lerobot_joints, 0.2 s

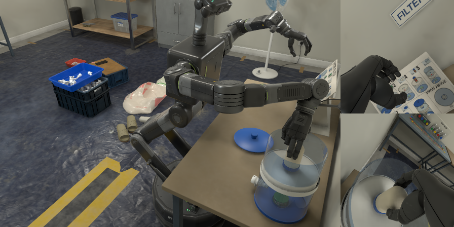R joints 111 31 -105 80 -99 115 -42, 539 -271 280, 0 0 -100, -10 -100 0, 46, tips 15 15 124, 24 76 126, 7 76 125, -10 43 56, -22 42 51. L joints 109 98 -78 130 -106 64 -144, 412 392 376, 35 -1 -94, -94 0 -35, 38, tips 15 -21 124, 21 -73 125, 4 -74 125, -12 -73 122, -28 -76 109. Torso joints 252. Base. Camera 558 -1103 940, -45 70 -56, 85 52 -3
{"right_j1.pos": 111.0, "right_j2.pos": 30.7, "right_j3.pos": -104.8, "right_j4.pos": 79.8, "right_j5.pos": -99.0, "right_j6.pos": 115.4, "right_j7.pos": -42.4, "right_grip.pos": 48, "right_thumb_x.pos": 15.3, "right_thumb_y.pos": 15.0, "right_thumb_z.pos": 124.5, "right_index_x.pos": 23.7, "right_index_y.pos": 75.8, "right_index_z.pos": 125.6, "right_middle_x.pos": 6.8, "right_middle_y.pos": 76.0, "right_middle_z.pos": 125.2, "right_ring_x.pos": -10.1, "right_ring_y.pos": 43.2, "right_ring_z.pos": 56.1, "right_little_x.pos": -21.9, "right_little_y.pos": 41.9, "right_little_z.pos": 51.1, "left_j1.pos": 109.4, "left_j2.pos": 97.9, "left_j3.pos": -77.9, "left_j4.pos": 129.8, "left_j5.pos": -105.6, "left_j6.pos": 63.6, "left_j7.pos": -143.8, "left_grip.pos": 39, "left_thumb_x.pos": 15.4, "left_thumb_y.pos": -20.9, "left_thumb_z.pos": 124.3, "left_index_x.pos": 20.8, "left_index_y.pos": -73.3, "left_index_z.pos": 125.2, "left_middle_x.pos": 3.6, "left_middle_y.pos": -73.5, "left_middle_z.pos": 124.9, "left_ring_x.pos": -12.2, "left_ring_y.pos": -73.4, "left_ring_z.pos": 121.5, "left_little_x.pos": -27.6, "left_little_y.pos": -76.0, "left_little_z.pos": 109.1, "t1.pos": 251.5, "forward.pos": 0.0, "left.pos": 0.0, "turn_left.pos": 0.0}

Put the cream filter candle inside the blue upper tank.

{"right_j1.pos": 113.2, "right_j2.pos": 29.9, "right_j3.pos": -108.0, "right_j4.pos": 78.7, "right_j5.pos": -95.6, "right_j6.pos": 114.5, "right_j7.pos": -40.5, "right_grip.pos": 49, "right_thumb_x.pos": 14.7, "right_thumb_y.pos": 13.9, "right_thumb_z.pos": 124.4, "right_index_x.pos": 23.1, "right_index_y.pos": 76.8, "right_index_z.pos": 125.5, "right_middle_x.pos": 6.8, "right_middle_y.pos": 77.0, "right_middle_z.pos": 125.1, "right_ring_x.pos": -10.3, "right_ring_y.pos": 43.4, "right_ring_z.pos": 55.7, "right_little_x.pos": -21.6, "right_little_y.pos": 41.9, "right_little_z.pos": 51.2, "left_j1.pos": 109.8, "left_j2.pos": 97.7, "left_j3.pos": -77.5, "left_j4.pos": 129.8, "left_j5.pos": -105.2, "left_j6.pos": 64.2, "left_j7.pos": -143.8, "left_grip.pos": 39, "left_thumb_x.pos": 15.5, "left_thumb_y.pos": -20.8, "left_thumb_z.pos": 124.3, "left_index_x.pos": 20.8, "left_index_y.pos": -72.8, "left_index_z.pos": 125.2, "left_middle_x.pos": 3.6, "left_middle_y.pos": -73.6, "left_middle_z.pos": 124.9, "left_ring_x.pos": -12.2, "left_ring_y.pos": -73.4, "left_ring_z.pos": 121.5, "left_little_x.pos": -27.7, "left_little_y.pos": -76.1, "left_little_z.pos": 109.1, "t1.pos": 248.6, "forward.pos": 0.1, "left.pos": 0.1, "turn_left.pos": 0.0}
